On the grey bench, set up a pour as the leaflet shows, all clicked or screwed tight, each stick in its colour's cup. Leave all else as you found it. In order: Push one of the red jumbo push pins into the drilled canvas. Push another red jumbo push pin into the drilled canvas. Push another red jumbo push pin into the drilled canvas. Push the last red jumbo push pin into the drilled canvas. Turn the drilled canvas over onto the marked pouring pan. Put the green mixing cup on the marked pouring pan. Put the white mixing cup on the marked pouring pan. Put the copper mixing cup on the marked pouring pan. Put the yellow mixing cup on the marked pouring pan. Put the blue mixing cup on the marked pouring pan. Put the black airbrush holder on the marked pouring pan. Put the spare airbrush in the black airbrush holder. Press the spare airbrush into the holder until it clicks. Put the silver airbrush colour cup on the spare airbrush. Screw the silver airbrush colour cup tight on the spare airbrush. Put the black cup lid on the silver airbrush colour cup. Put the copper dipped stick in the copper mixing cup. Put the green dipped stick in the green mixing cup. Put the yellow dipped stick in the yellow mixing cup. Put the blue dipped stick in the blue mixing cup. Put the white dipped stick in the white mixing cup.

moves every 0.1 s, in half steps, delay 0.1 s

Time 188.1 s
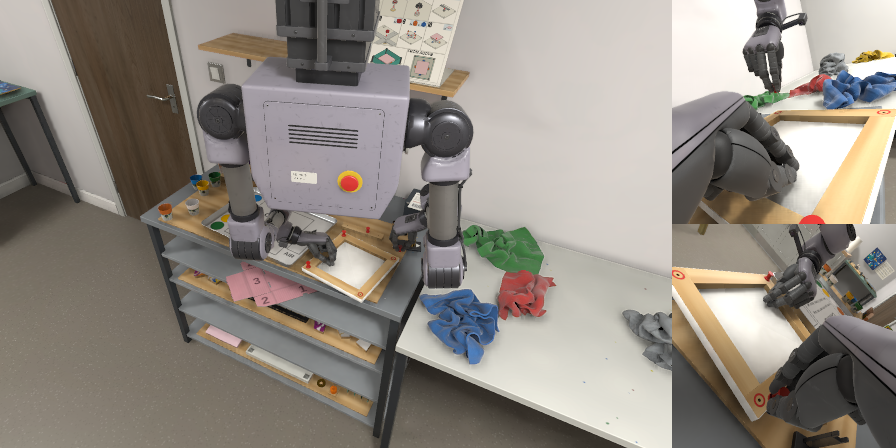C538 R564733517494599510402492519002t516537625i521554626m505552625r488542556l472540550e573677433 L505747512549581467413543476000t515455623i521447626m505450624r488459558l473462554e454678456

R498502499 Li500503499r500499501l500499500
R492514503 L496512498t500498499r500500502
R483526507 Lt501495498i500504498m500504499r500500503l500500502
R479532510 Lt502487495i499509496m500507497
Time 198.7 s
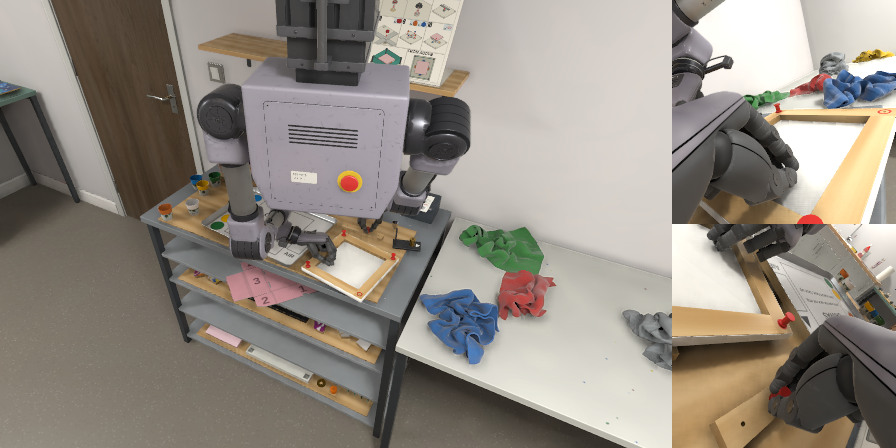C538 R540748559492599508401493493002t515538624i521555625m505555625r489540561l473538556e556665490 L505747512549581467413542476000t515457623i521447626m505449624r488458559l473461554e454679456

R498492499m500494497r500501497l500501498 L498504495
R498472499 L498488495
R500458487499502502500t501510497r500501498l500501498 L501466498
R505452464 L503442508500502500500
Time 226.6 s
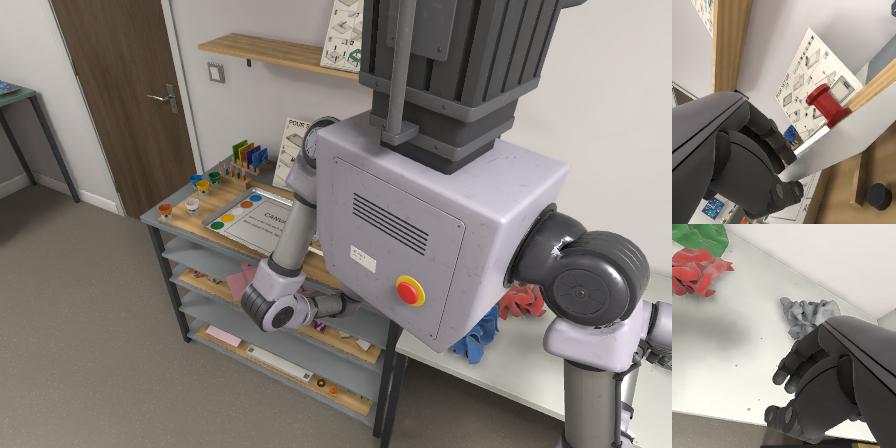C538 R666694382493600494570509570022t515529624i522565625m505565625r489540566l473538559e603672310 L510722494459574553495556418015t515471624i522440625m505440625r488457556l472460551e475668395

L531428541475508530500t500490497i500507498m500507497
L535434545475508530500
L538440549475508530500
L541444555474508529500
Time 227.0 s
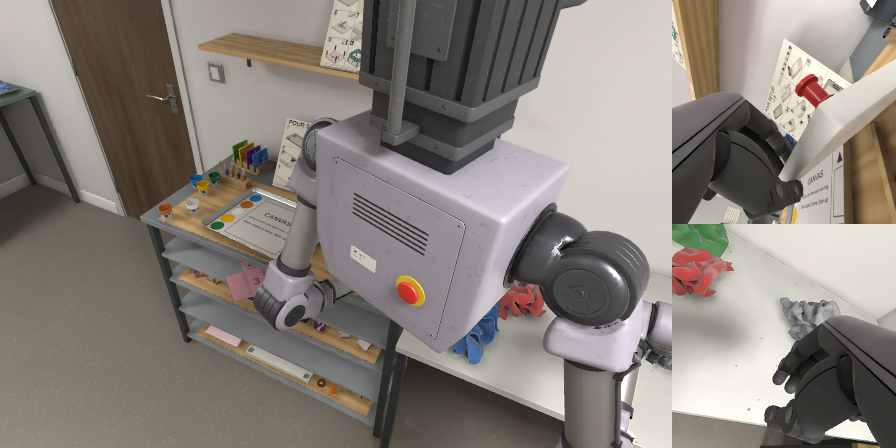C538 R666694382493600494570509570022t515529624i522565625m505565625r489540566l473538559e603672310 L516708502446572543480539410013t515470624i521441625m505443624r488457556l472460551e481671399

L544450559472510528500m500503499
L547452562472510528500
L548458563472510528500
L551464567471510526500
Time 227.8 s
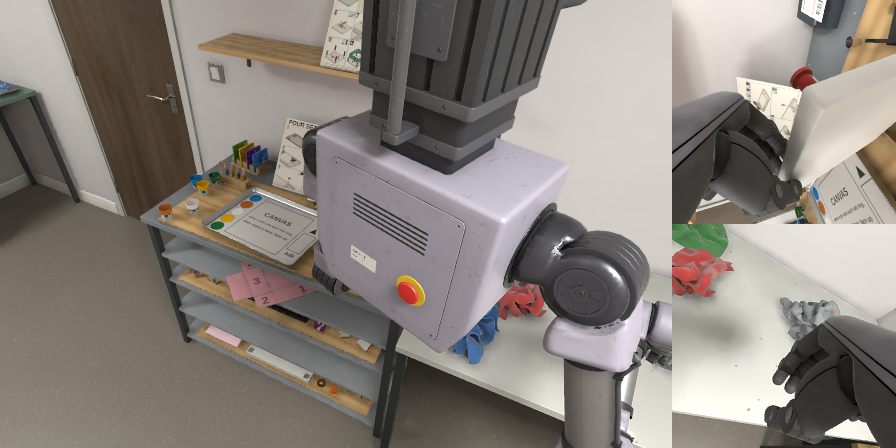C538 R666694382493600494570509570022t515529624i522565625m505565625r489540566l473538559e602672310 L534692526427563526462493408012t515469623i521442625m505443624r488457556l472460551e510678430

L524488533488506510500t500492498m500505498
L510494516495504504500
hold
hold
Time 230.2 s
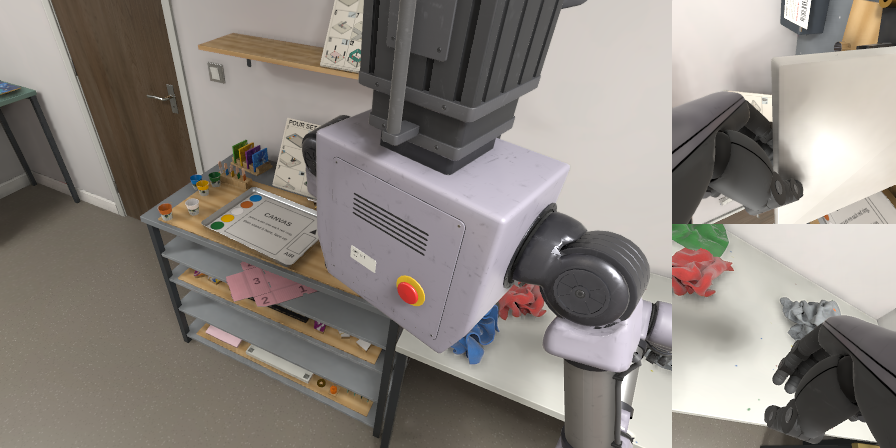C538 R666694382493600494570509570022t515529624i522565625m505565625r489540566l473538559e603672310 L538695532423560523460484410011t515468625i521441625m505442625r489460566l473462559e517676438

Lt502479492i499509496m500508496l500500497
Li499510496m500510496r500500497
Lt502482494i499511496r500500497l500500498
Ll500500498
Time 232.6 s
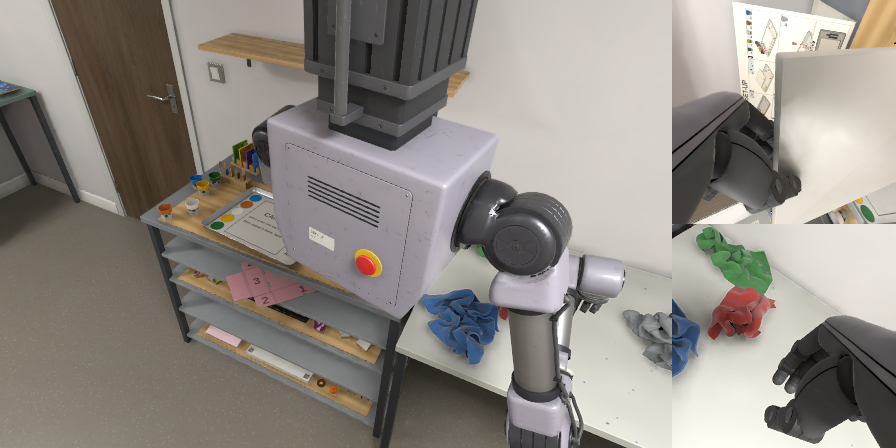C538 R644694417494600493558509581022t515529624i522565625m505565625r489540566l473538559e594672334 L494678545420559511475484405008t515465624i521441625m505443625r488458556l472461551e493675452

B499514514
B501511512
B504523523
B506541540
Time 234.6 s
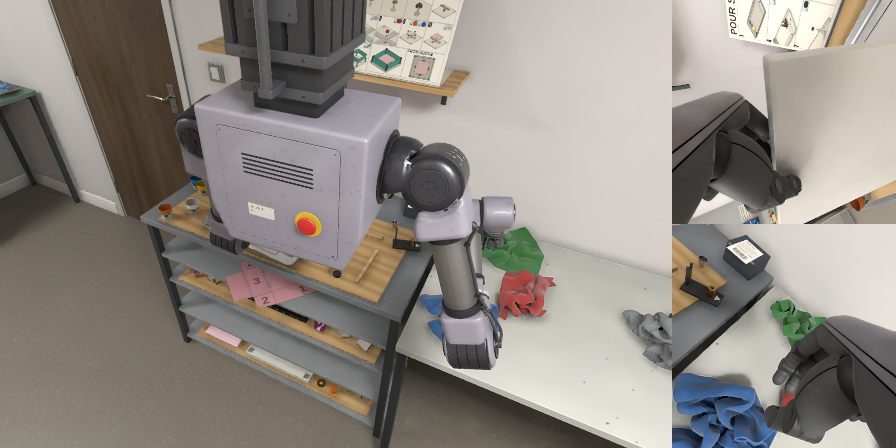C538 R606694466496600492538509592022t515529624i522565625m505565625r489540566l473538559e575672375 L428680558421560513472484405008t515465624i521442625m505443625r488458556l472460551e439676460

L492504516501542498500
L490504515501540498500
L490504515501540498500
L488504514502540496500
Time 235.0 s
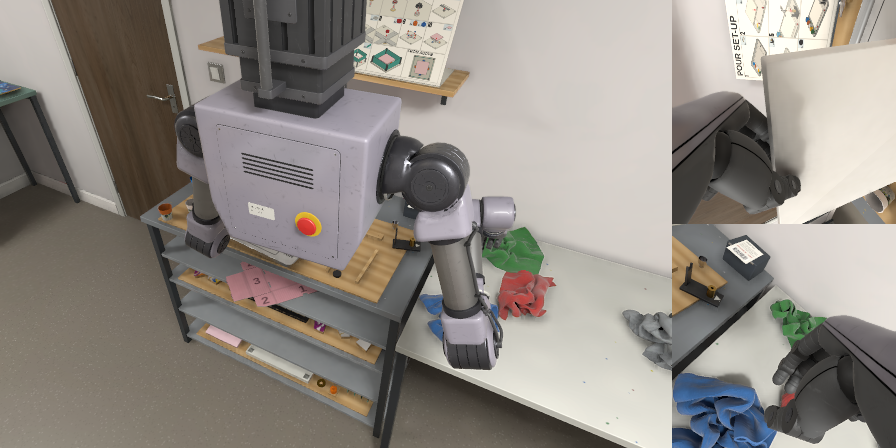C538 R606694466496600492538509592022t515529624i522565625m505565625r489540566l473538559e575671375 L427680562427561533449485415008t515465624i521442625m505443625r488457556l472460550e427675457

L491504513502542496500
L489504512501542498500
L488504514501540498500
L488504514501540498500
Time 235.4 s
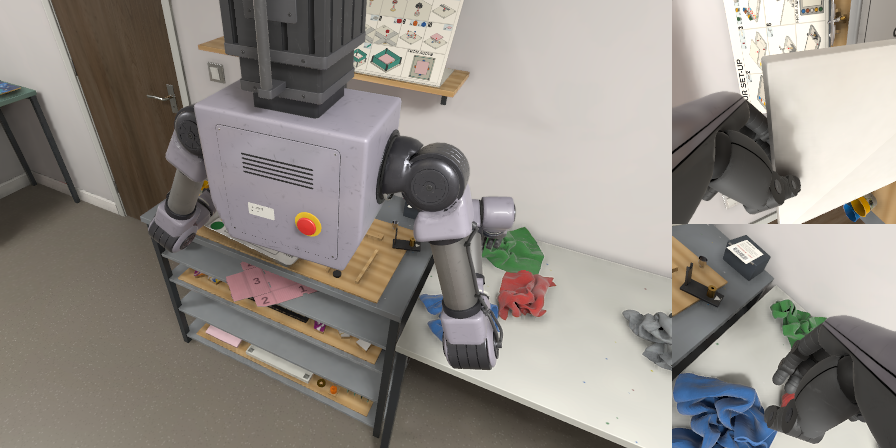C538 R606694466496600492538509592022t515529624i522565625m505565625r489540566l473538559e575671375 L425681565441561553427486434008t515465624i521442625m505443625r488457556l472460550e407668454

L488504514502540496500
L487504516502542496500
L487504516501542498500
L486504518501542498500
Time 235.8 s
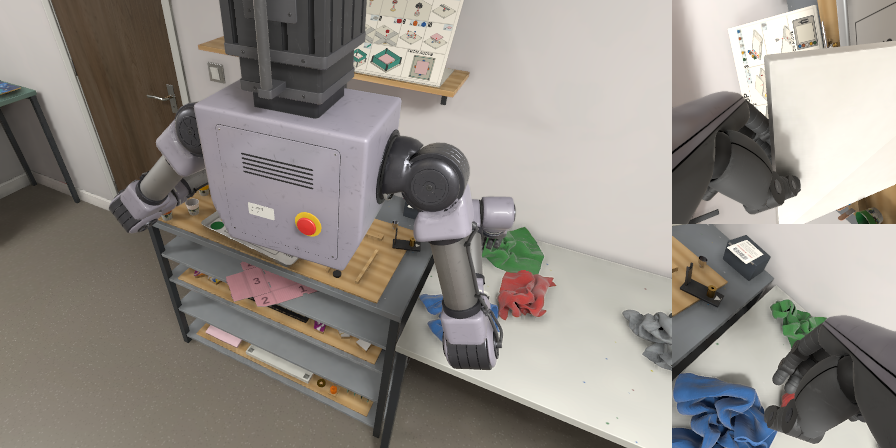C538 R606694466496600492538509592022t515529624i522565625m505565625r489540566l473538559e575671375 L424683569461561569409488460008t514465624i521442625m505443625r488457556l472460550e384650456

L487504516501540498500
L486504518501540498500
L489504517501540498500
L486504518499538497500
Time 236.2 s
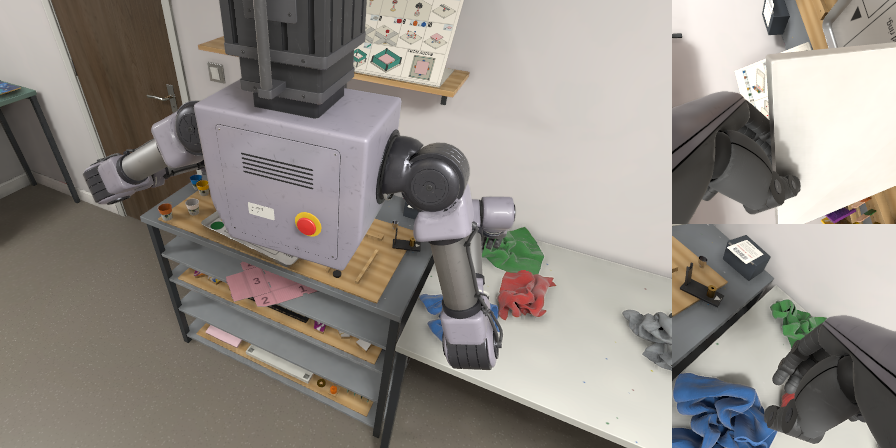C538 R606694466496600492538509592022t515529624i522565625m505565625r489540566l473538559e575671375 L422684572480561577402489484008t514465624i521442625m505443625r488457556l472460550e375638460

L487504516498534499500
L489504517500532500500
L490506515500536500500
L491504518499540497500
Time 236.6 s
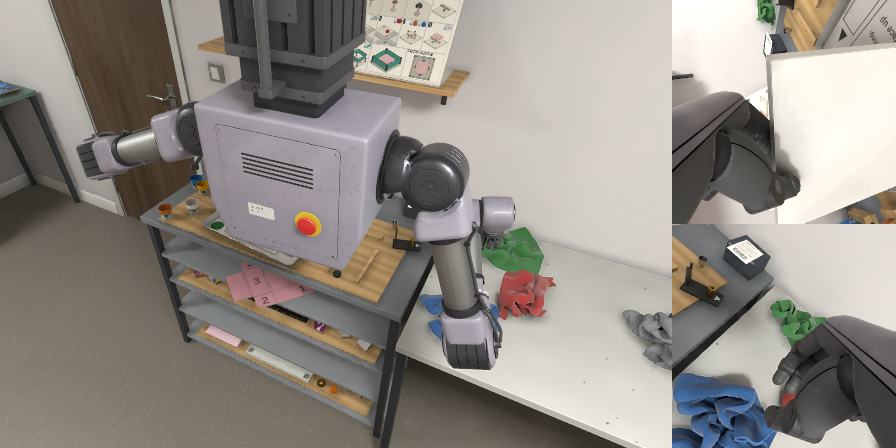C538 R606694466496600492538509592022t515529624i522565625m505565625r489540566l473538559e575672375 L420685576499561580401489508008t514465624i521442625m505443625r488457556l472460550e371626467

L490500520500542496500
L492502520500542496500
L489504521501540498500t502483494
L491506522500536500500
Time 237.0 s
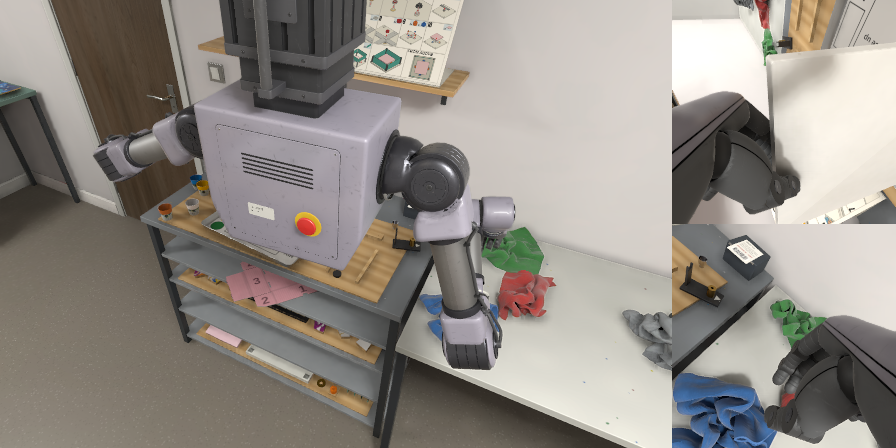C538 R606694466496600492538509592022t515529624i522565625m505565625r489540566l473538559e575672375 L419685580526560576408491539008t514465624i521442625m505443625r488457556l472460550e380633477

L490506520500532500500
L494506517500528500500
L495504513500522500500
hold
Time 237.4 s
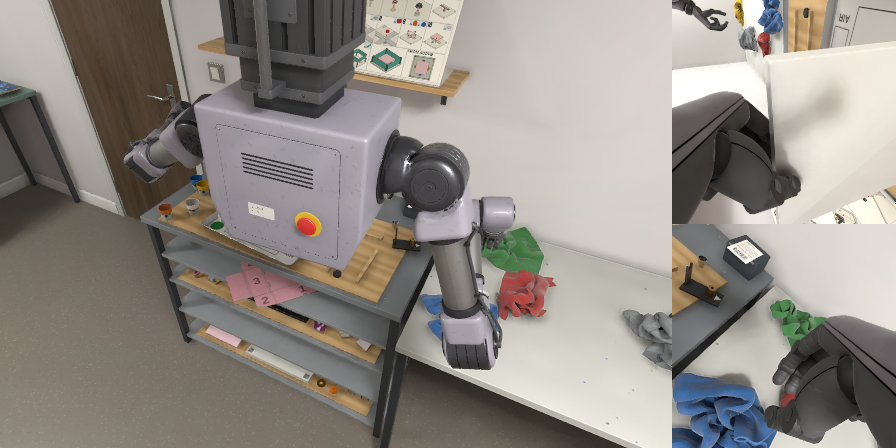C538 R606694466496600492538509592022t515529624i522565625m505565625r489540566l473538559e575672375 L418686583540559570417491555008t515465624i521442625m505443625r488457556l472460550e388637486

hold
hold
hold
hold
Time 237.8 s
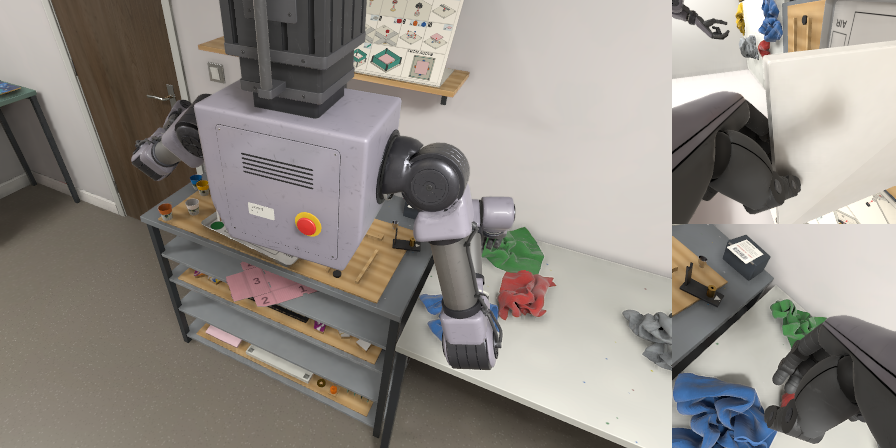C538 R606694466496600492538509592022t515529624i522565625m505565625r489540566l473538559e575672375 L418687584542559569419491557008t515465624i521442625m505443625r488457556l472460550e392638489

hold
hold
L500524500500500496500
L502546501499500493500
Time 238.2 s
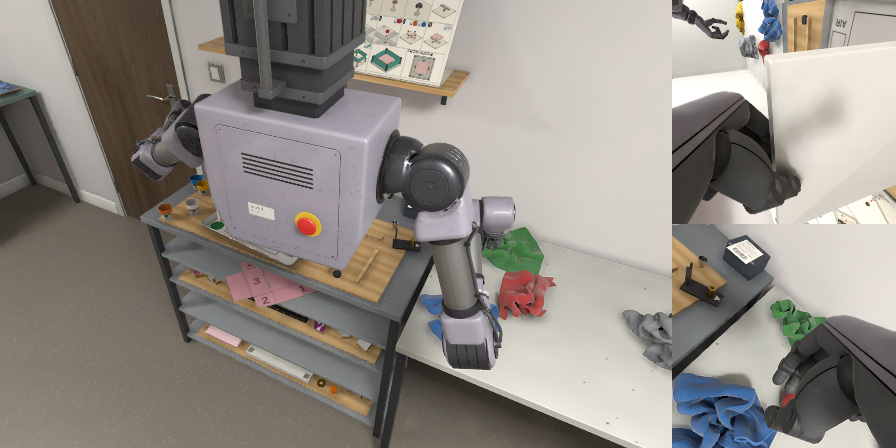C538 R606694466496600492538509592022t515529624i522565625m505565625r489540566l473538559e575672375 L417688584542559569418492557008t515465624i521442625m505443625r488457556l472460550e392638490

L504552500499500493500
L505540498
L517526489506500510500
L537512476512500520500
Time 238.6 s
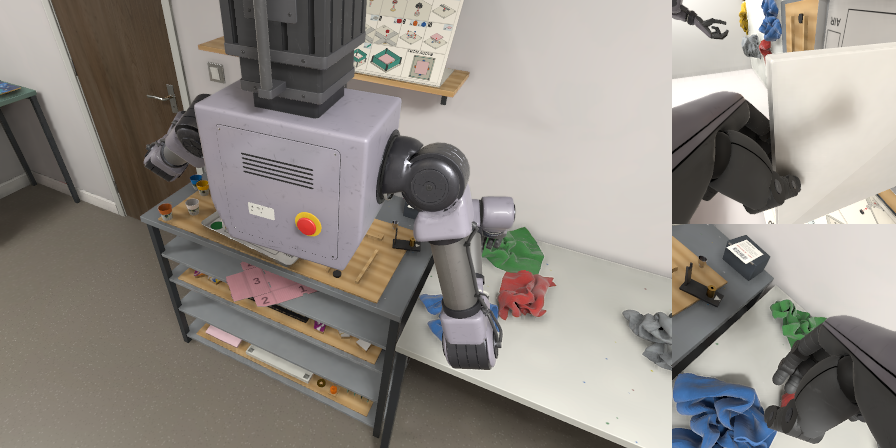C538 R606694466496600492538509592022t515529624i522565625m505565625r489540566l473538559e575672375 L419696584544558569418494557008t515465624i521442625m505443625r488457556l472460550e397641492

L550506465514500525500
L552506464514500525500
L551510468515500523500
L552514469515500523500
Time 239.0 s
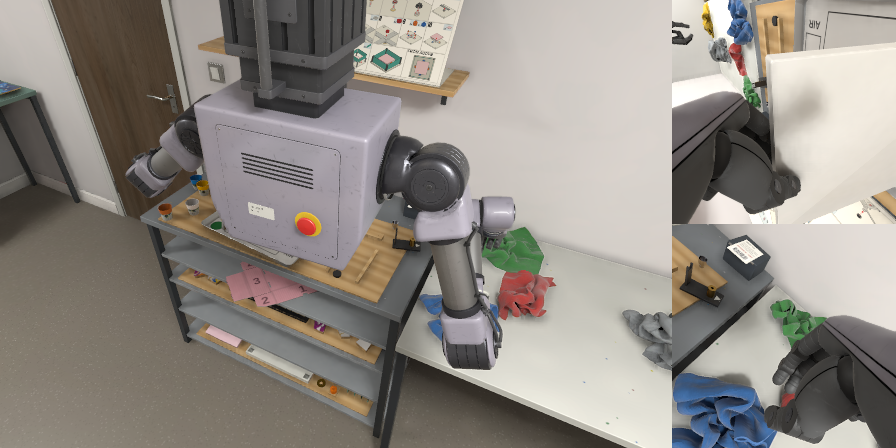C538 R606694466496600492538509592022t515529624i522565625m505565625r489540566l473538559e575672375 L428698578534558574421474556008t515465624i521442625m505443625r488457556l472460550e390645480

L552516469517500524500
L547514470516500522500
L530508482511502513500
L513502493504500505500
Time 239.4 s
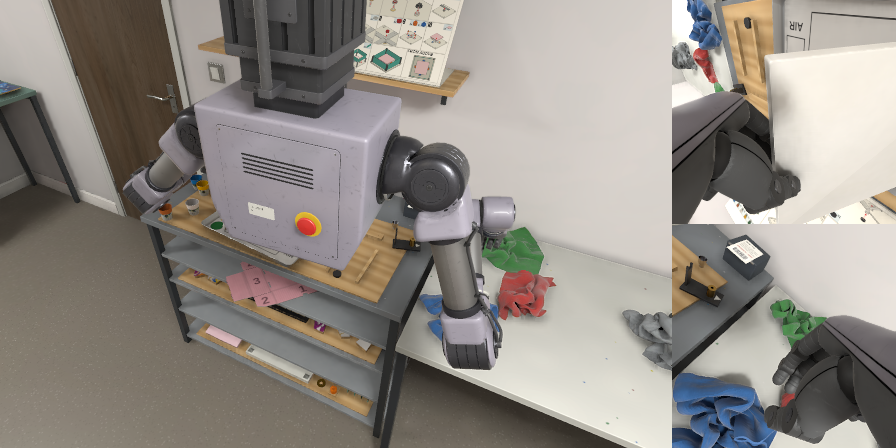C538 R606694466496600492538509592022t515529624i522565625m505565625r489540566l473538559e575672375 L438701571525554581427456552008t515465624i521442625m505443625r488457556l472460550e391652469

hold
hold
hold
hold
L515508492497502510500t501491498i500505498m500505498
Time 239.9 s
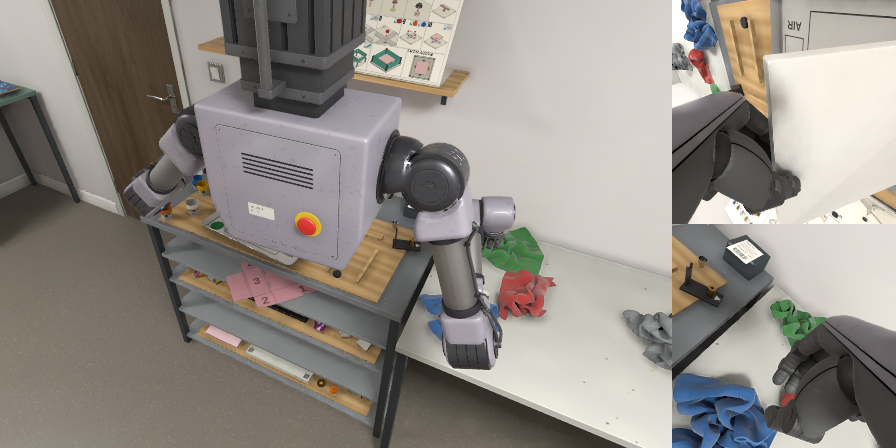C538 R606694466496600492538509592022t515529624i522565625m505565625r489540566l473538559e575672375 L438701572524554581427455552008t515465624i521442625m505443625r488457556l472460550e391652469

L532516483495504518500t499500500i500501500m500501500
L546522476493504521500t500501500i500499500m500499500
L543522477493504521500
L541524481494504520500t500500499i500499499m500499499
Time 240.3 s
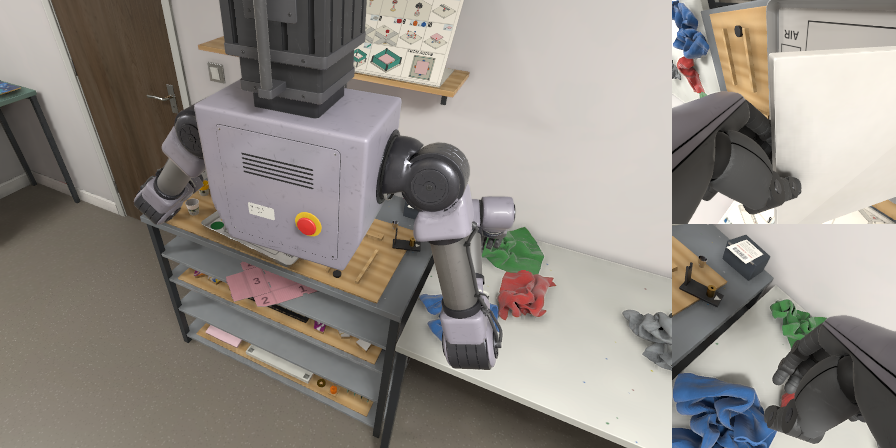C538 R606694466496600492538509592022t515529624i522565625m505565625r489540566l473538559e575672375 L443704569521558579433450554011t514467624i522441626m505442626r488457556l472460550e398659468

L541528481494504520500i500499500m500499500
L540528483494504520500t500504500i500495500m500495500
L539530482494504520500t501509500i501491500m500490499r500502505l500501504
L535532484495502518500t501512500i501489500m500485499r500501505
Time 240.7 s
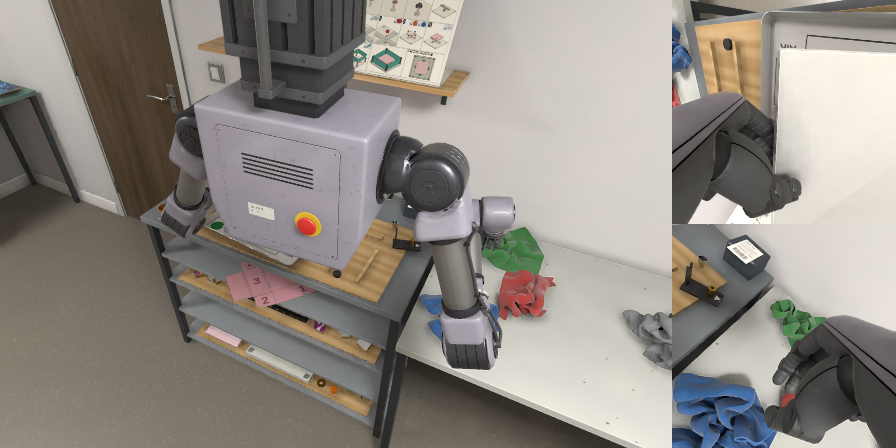C538 R606694466496600492538509592022t515529624i522565625m505565625r489540566l473538559e575672375 L451709564514564576442443559015t514468624i522438625m505439626r488457556l472460550e413668466

L532534485495502518500t501508500r500501505l500501504
L531532487496504521500m500494500r500501505l500501504
L531534487496504521500m500501501r500501505l500501504
L531536489495502518500r500501504l500501504
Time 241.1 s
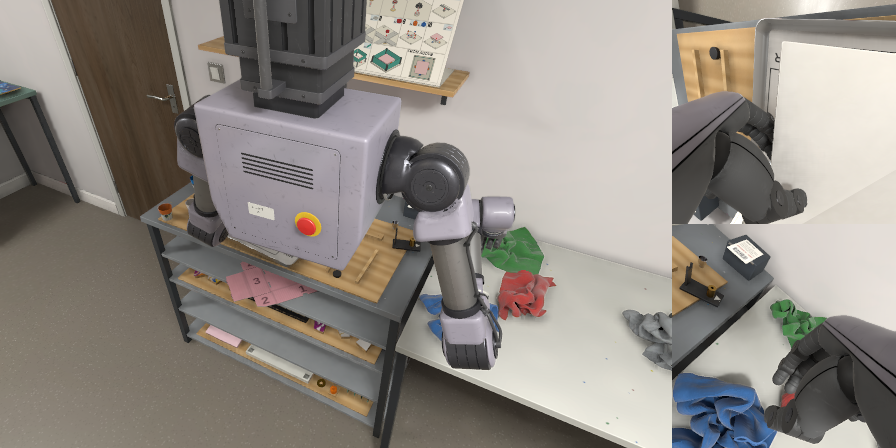C538 R606694466496600492538509592022t515529624i522565625m505565625r489540566l473538559e575672375 L458716561508567573451438562038t515479624i523427625m505425625r489459562l473461555e429673465

L528536490494502515500i500501500m500503500
L525538491496504516500
L522538491496504516500
L521538490496502516500
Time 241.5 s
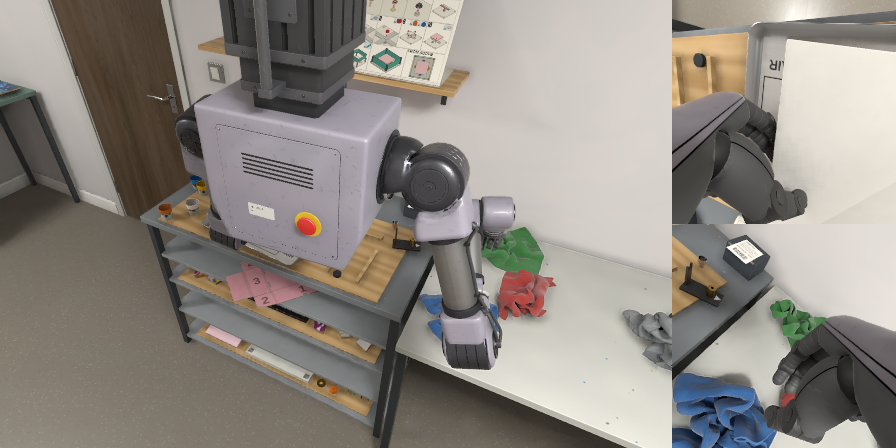C538 R606694466496600492538509592022t515529624i522565625m505565625r489540566l473538559e575672375 L464724559501570571461435565037t515479624i523427625m505427625r489460566l473462559e442675464

L520536492496502516500
L518536491497502514500i500502499
L514536494495502513500
L512536495495502513500
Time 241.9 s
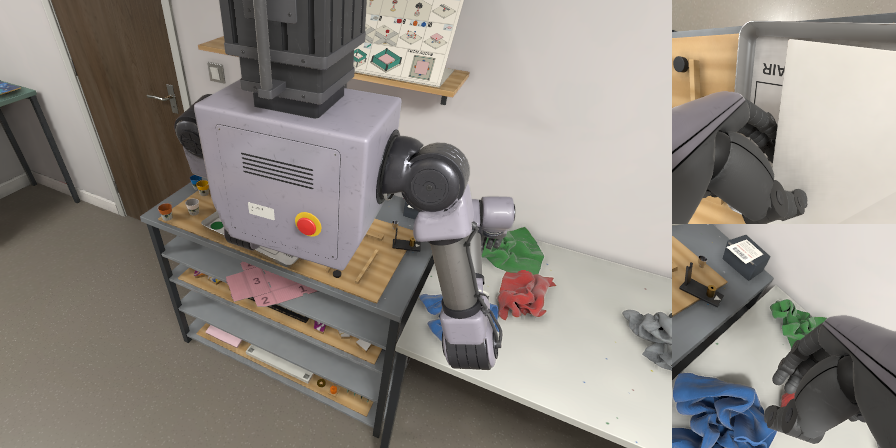C538 R606694466496600492538509592022t515529624i522565625m505565625r489540566l473538559e575672375 L468733557494572569470433567036t515479624i523428625m505428625r489460566l473462559e453675464

L513532497496502512500i500501500
L511530497498502512500
L509530496496502512500i500500501
L508528497497502510500
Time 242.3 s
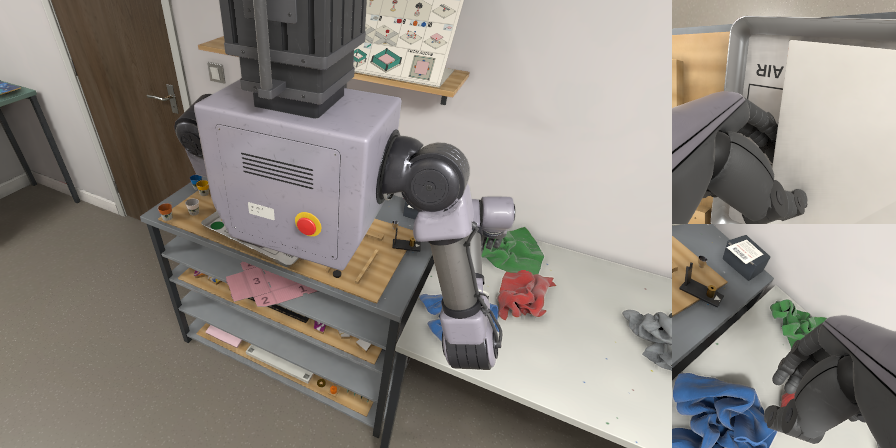C538 R606694466496600492538509592022t515529624i522565625m505565625r489540566l473538559e575672375 L470740556489573567477432570036t515479624i523428625m505428625r489460566l473462559e459673466

L505526498498502508500
L505524498498502508500
L509520496498502508500
L528510485
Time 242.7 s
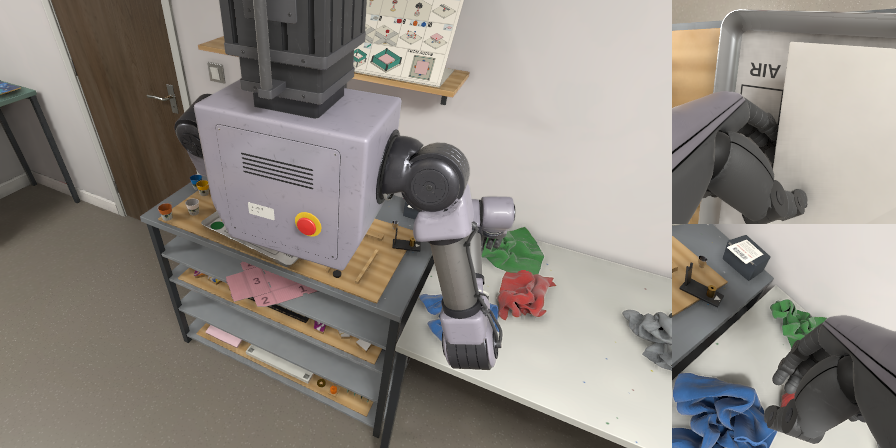C538 R606694466496600492538509592022t515529624i522565625m505565625r489540566l473538559e575672375 L471745556485573566482432571037t515479624i523427626m505428625r489460566l473462559e461672468

L543500473
L538498475
hold
hold
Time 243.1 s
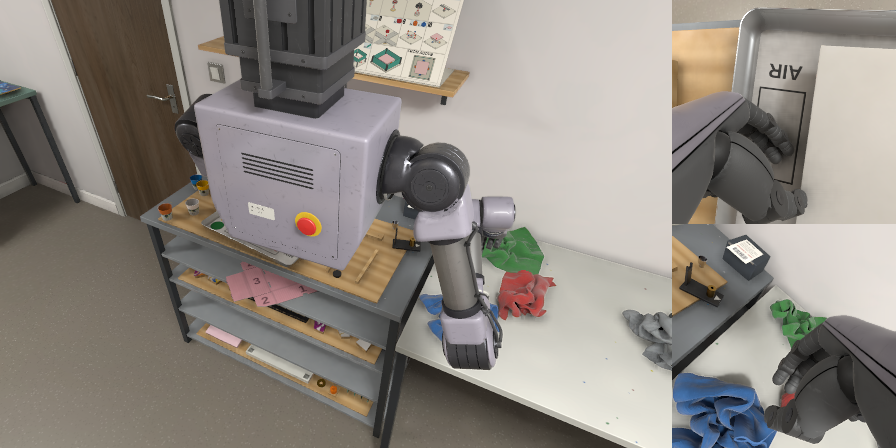C538 R606694466496600492538509592022t515529624i522565625m505565625r489540566l473538559e575672375 L478746552484573566483432571036t515479624i523428626m505428625r489460566l473462559e466672465

hold
L503482499t500502500i500497499m500498500
L505462496t500505500i501494499m500494500
L502444496499496497500t500509500i501491500m500491500
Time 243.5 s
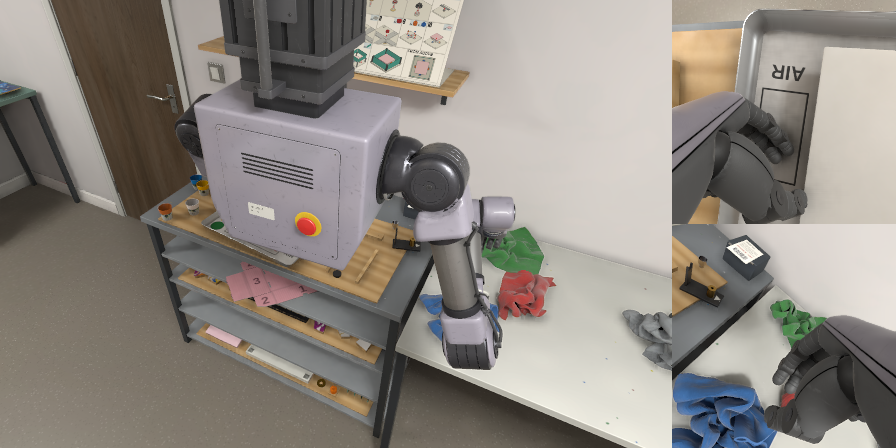C538 R606694466496600492538509592022t515529624i522565625m505565625r489540566l473538559e575672375 L478743552484573566483432571038t515480624i523427625m505427625r489460566l473462559e466673464

L494440499498490495500t500510500i501490500m500490500
L474452507497482487500m500493500
L453472512496474482500
L442486517495470479500
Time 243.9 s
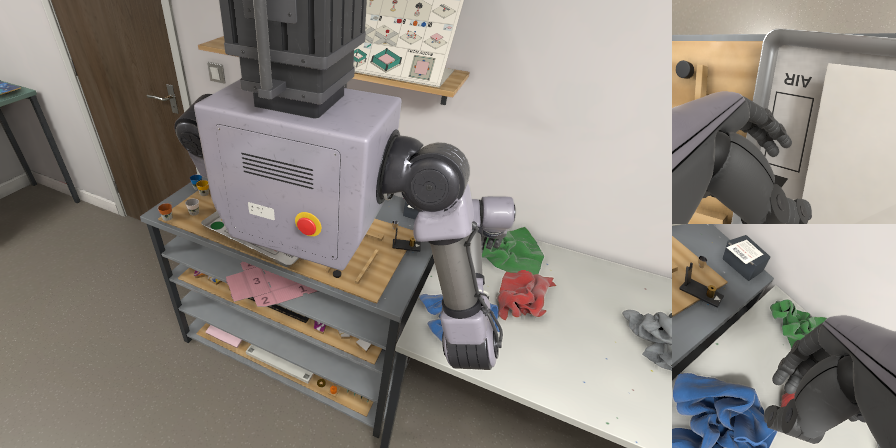C538 R606694466496600492538509592022t515529624i522565625m505565625r489540566l473538559e575672375 L476733551483574565475433570058t515489624i524417625m505417625r489460566l473462559e464673463

L441488519496468478500
L443490518497470476500
L443492515496470478500
L442492517496470478500
